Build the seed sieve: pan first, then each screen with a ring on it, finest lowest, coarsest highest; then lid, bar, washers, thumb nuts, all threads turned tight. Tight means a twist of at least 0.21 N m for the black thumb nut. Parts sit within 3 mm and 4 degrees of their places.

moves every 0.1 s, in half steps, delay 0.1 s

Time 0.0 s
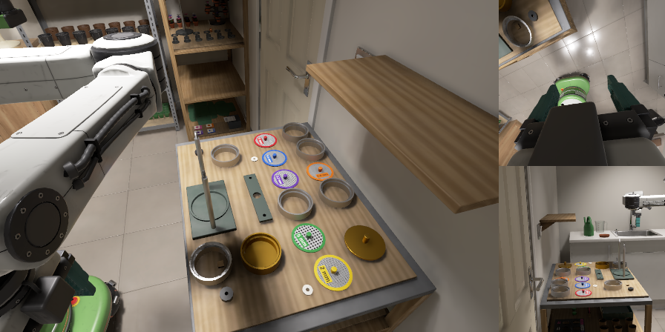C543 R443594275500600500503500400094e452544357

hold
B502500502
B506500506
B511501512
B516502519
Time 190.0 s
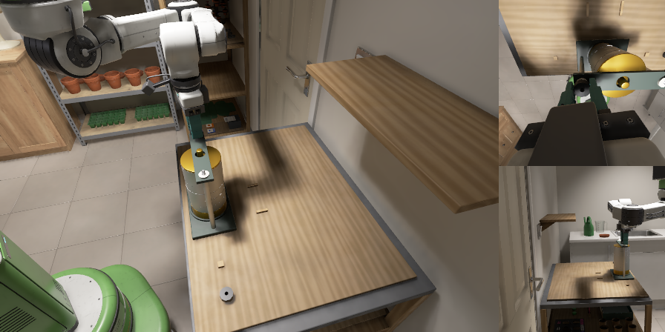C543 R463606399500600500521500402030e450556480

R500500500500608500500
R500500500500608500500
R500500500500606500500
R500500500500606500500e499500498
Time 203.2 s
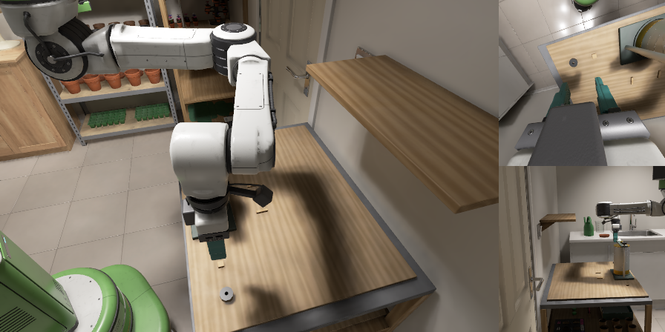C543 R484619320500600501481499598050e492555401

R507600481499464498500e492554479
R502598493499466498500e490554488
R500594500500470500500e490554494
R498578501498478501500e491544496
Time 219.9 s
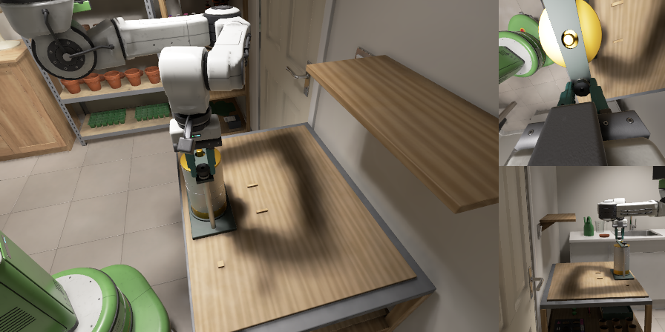C543 R473606360500600500598500520036e483552442

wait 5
R498500501
hold
hold
hold
R499500498500456500500e501492496
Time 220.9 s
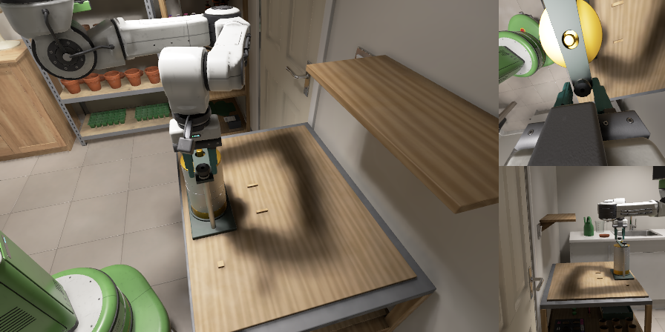C543 R473606360500600500598500520040e483552442

R499500498500410500500
R500500500500390500500
R501498502500390500500e499498502
R500498500502388499500
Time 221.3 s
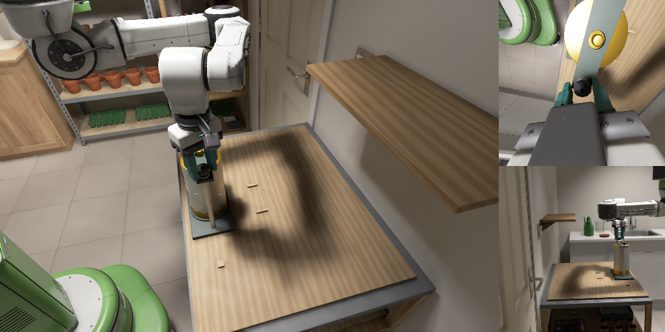C543 R473606360500600500561500579040e483552442

R500500500502388499500
R500502500500388500500e500496500
R500498500499388498500
R498498501500388500500
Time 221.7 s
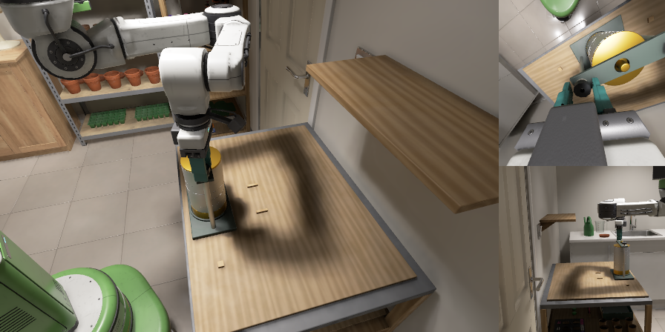C543 R473606360500600500495500600040e483551442

R498498499500390500500
R500500500500390500500e500496500
R500500500500388500500
R500500500500388500500
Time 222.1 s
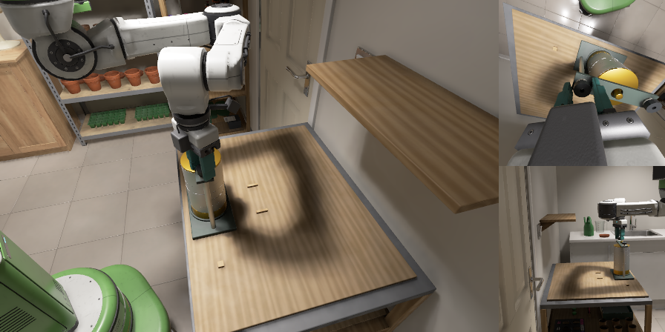C543 R473606360500600500425500566040e483551442

R500500500500388500500e501496498
R500498500500388500500
R500500500500388500500
R499500498500388500500e502496499
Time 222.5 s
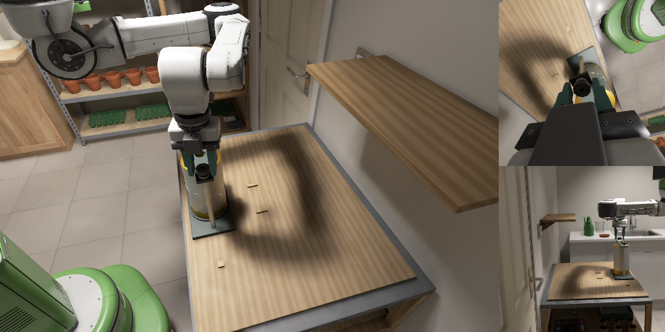C543 R473606360500600500400500491040e483550442

R499498498500388500500
R500498500500390500500e501494502
R500500500500390500500
R500500500500388500500e499492498
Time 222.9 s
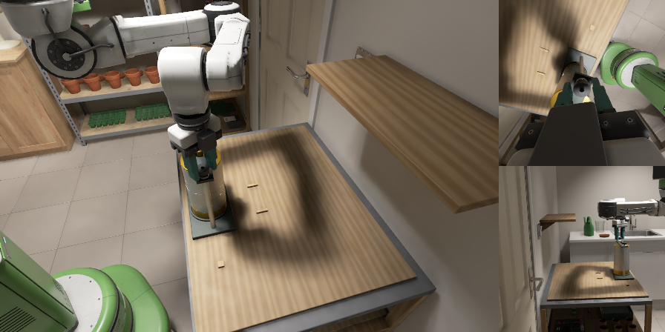C543 R473606360500600500446500416040e483550442

R498500501500388500500
R498500501500388500500
R500500500500388500500e500500500
R500498500500388500500
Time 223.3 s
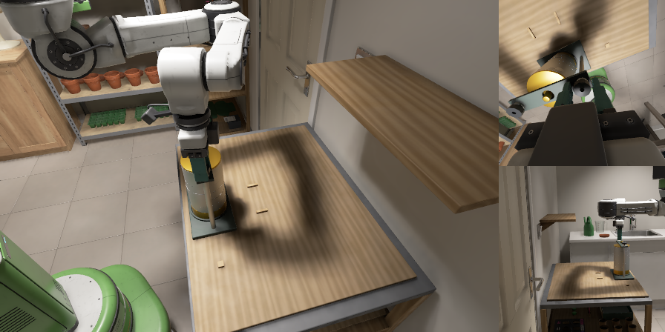C543 R473606360500600500514500401040e483549442

R500498500500388500500e499490498
R500500500500388500500
R500500500500396500500
R500500500500434500500
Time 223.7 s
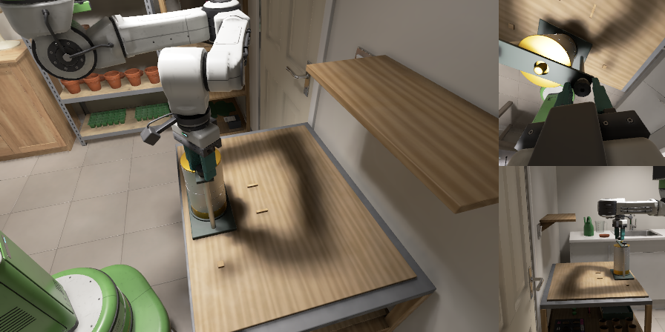C543 R473606360500600500581500441040e483548441

R500500500500474500500
hold
R500498500500500500460
hold
hold
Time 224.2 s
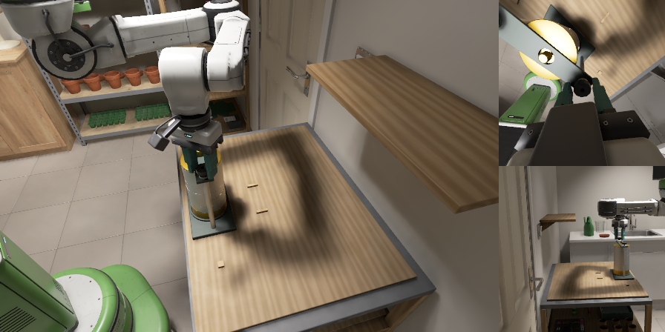C543 R473606360500600500591500459040e483548442

hold
hold
hold
hold
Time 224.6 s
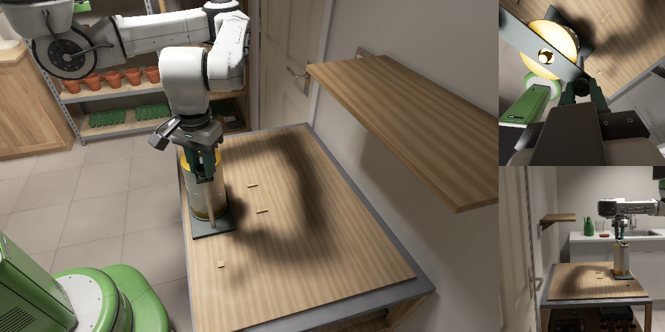C543 R473606360500600500591500459030e483548442

hold
R498500501500546500500e500498500
R498500501500590500500
R498500501500610500500e500502500
R500500500500612500500
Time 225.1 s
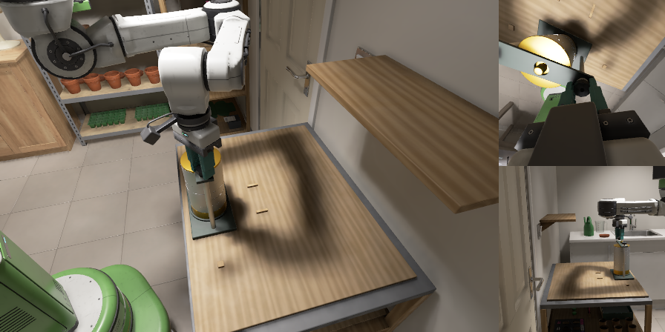C543 R473606360500600500567500426030e483548442

R499500498500612500500e501500502
R499500498500612500500
R500500500500612500500
R500500500500612500500e500506500
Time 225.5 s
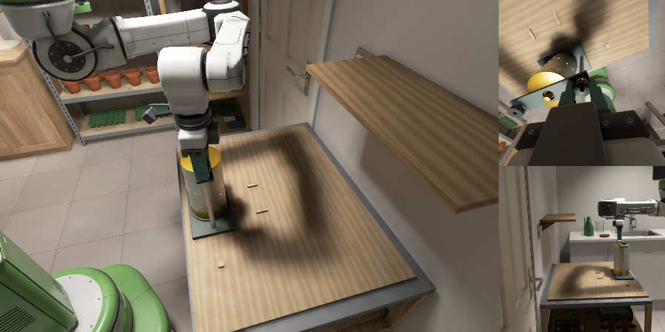C543 R473606360500600501493501400030e483549441

R500500500500612500500
R499500498501612502500e502500499
R498500499501612502500
R498500499500612500500e502500499
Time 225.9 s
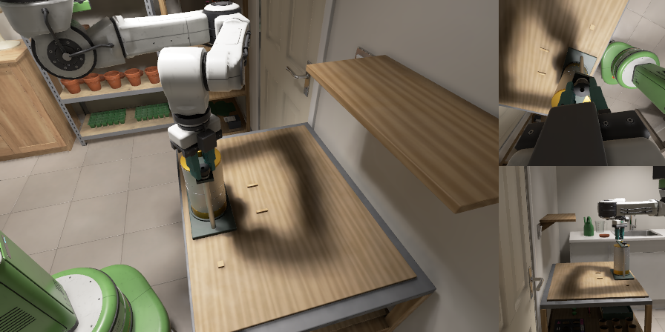C543 R473606360500600500423500436030e483550442

R498500499501612502500
R498500499501612502500e501500502
R498500499500612500500
R498500499501612502500
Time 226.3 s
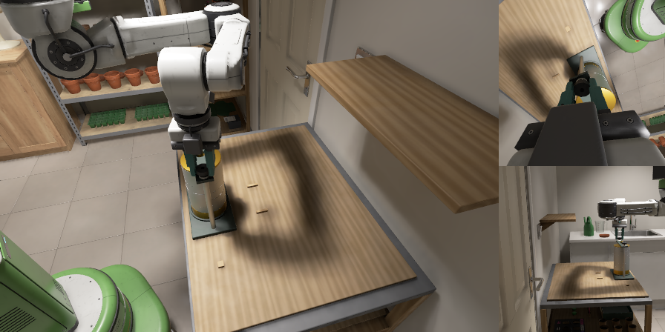C543 R473606360500600500401500512030e483550442

R498500499501612502500e502500499
R498500499500612500500
R498500499501612502500
R498500499501612502500e501500498
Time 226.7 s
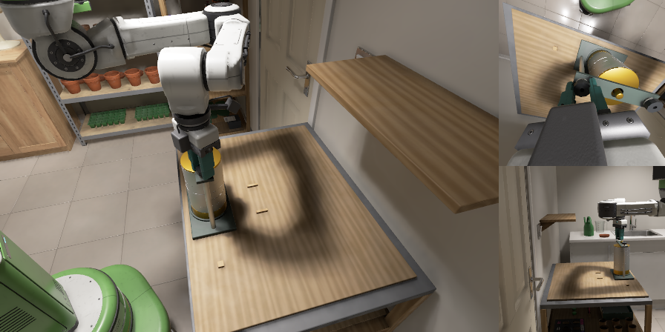C543 R473606360500600500440500580030e483550442

R498500499500612500500
R498500499500612500500
R498500499501612502500e501504498
R498500499501612502500
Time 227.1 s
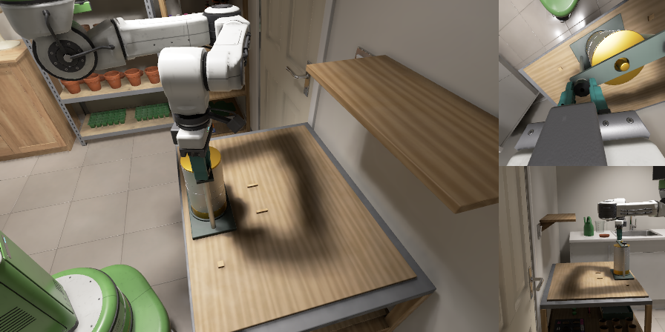C543 R473606360500600500526500596030e483551442

R498500499500612500500e501496496
R498500501500612500500
R498500501502612499500
R498500501502604499510e501498498
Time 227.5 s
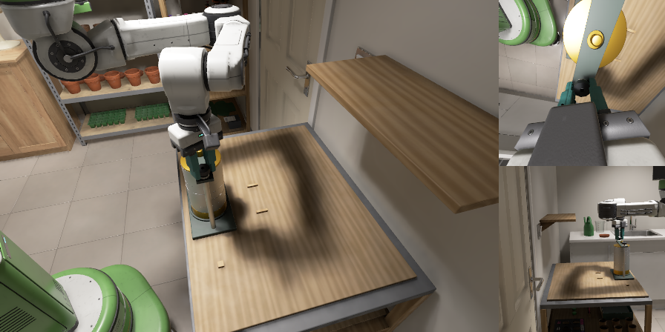C543 R473606360500600500583500556030e483551442

R498500499500568500500
hold
R500500500
hold
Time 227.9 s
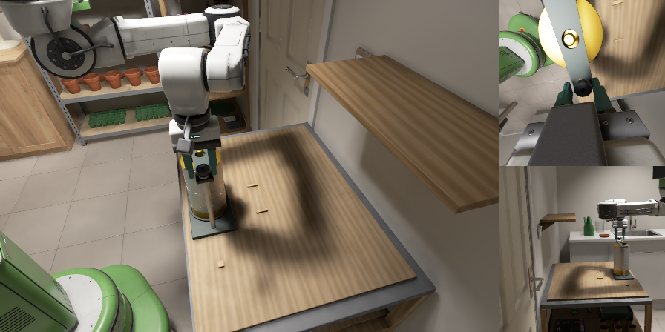C543 R473606360500600500598500519040e483552442

hold
hold
R500500500502456499500
R500500500502410499500
R500498500500390500500e500496500
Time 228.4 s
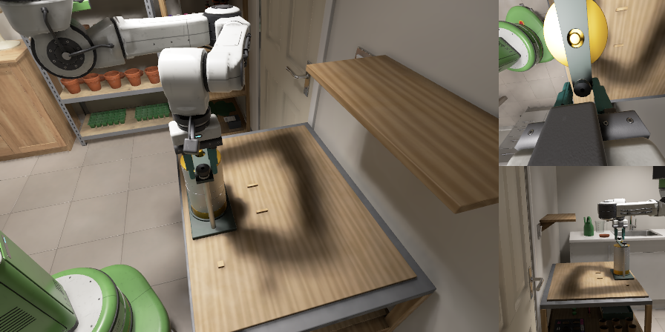C543 R473606360500600501592500539040e483552441

R500498500500388500500
R498500501500388500500
R498500501500388500500e499494498
R500500500500390500500
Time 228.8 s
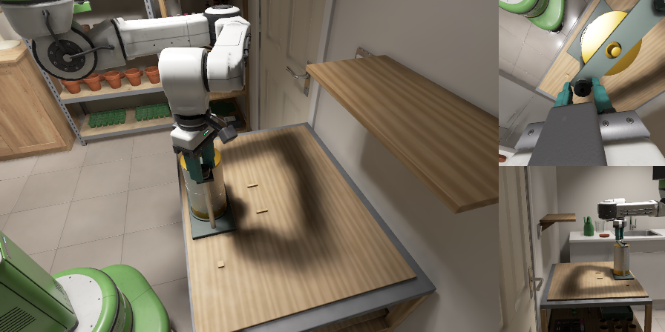C543 R473606360500600500535500594040e483552441

R500498500500390500500
R500500500500388500500
R500500500500388500500e499498498
R500500500502388499500
